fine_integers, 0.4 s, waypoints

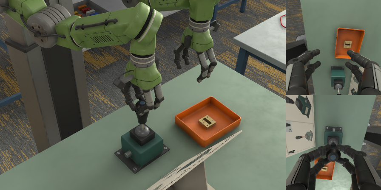R 460 -172 190, 0 0 -100, -99 16 0, 11, tips 20 -13 144, 18 14 145, -18 13 144, -18 -13 145. L 488 67 179, 0 0 -100, 97 -26 0, 70, tips 19 43 146, 18 -43 146, -18 -43 147, -18 42 146. Base. Camera 853 -740 827, -43 62 -65, 82 57 0
46014,-17192,18965,20377,-23908,-61,1118,2017,-1289,14395,1842,1429,14503,-1842,1283,14448,-1842,-1344,14467,48780,6678,17926,24909,19112,-21,6951,1857,4269,14642,1842,-4282,14642,-1842,-4319,14655,-1842,4238,14619,0,0,0

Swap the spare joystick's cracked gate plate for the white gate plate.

46027,-17287,19086,8718,-30212,-23,0,1820,964,13143,1942,-2373,12100,-1742,-2222,12249,-1792,2353,12120,48717,6734,17863,24905,19095,13,7018,1855,4344,14677,1842,-4274,14647,-1842,-4428,14657,-1842,4264,14621,-15,14,-1
